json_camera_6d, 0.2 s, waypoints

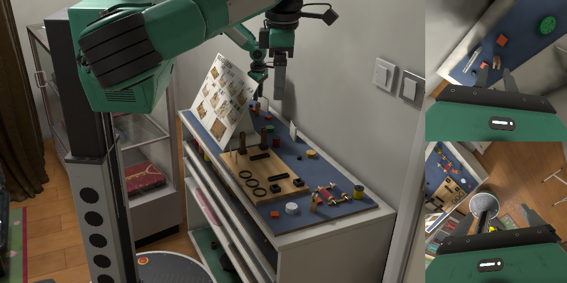R 140 -124 936, 2 87 49, -14 49 -86, 110. L 204 -204 1997, 4 87 49, -52 43 -74, 34. Base. Camera 911, -2 -87 -49
{"right": {"position": [0.140, -0.124, 0.936], "rotation": [0.990, 0.049, -0.134, -0.141, 0.485, -0.863], "gripper": 0.110}, "left": {"position": [0.204, -0.204, 1.997], "rotation": [0.855, 0.223, -0.468, -0.517, 0.434, -0.738], "gripper": 0.034}, "base": [0.000, 0.000, 0.000]}

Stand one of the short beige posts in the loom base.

{"right": {"position": [0.140, -0.124, 0.936], "rotation": [0.990, 0.048, -0.134, -0.141, 0.486, -0.863], "gripper": 0.110}, "left": {"position": [0.205, -0.197, 1.999], "rotation": [0.856, 0.222, -0.468, -0.516, 0.434, -0.738], "gripper": 0.034}, "base": [0.000, 0.000, 0.000]}
